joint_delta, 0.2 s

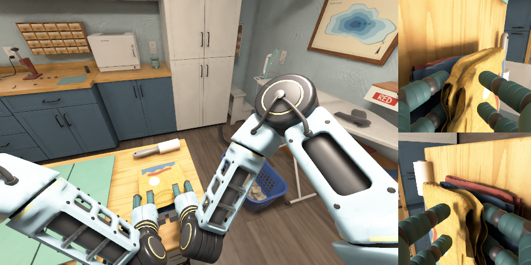R joints 114 8 -137 133 -150 83 143, 439 -61 906, 84 2 -54, -54 -1 -84, 27, tips 19 -21 131, 19 22 131, -19 22 131, -19 -21 131. L joints 116 1 -136 130 -143 83 148, 438 51 906, 84 3 -54, 54 2 84, 27, tips 19 21 131, 19 -22 131, -19 -22 131, -19 22 131. Torso joints 673. Base. Camera 137 -26 1387, 76 -24 -60, -30 -95 0

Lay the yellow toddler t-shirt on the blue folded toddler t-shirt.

R496495508517510517504499t500500500i500500500m500499500r500500500 L498493508516510516509501t500500500i500500501m500497501r500501500 B500500500
